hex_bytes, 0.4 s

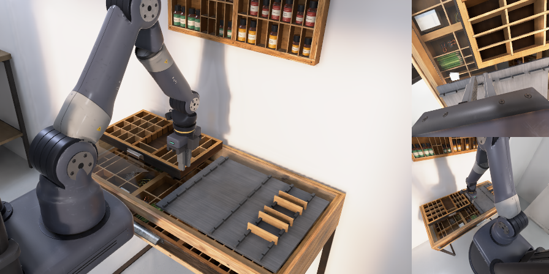R -49 716 1036, 0 100 1, 60 0 80, 17. Base. Camera 780, 1 51 86, 100 -3 0

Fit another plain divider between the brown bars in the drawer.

3496F9800800800800D8E800800800
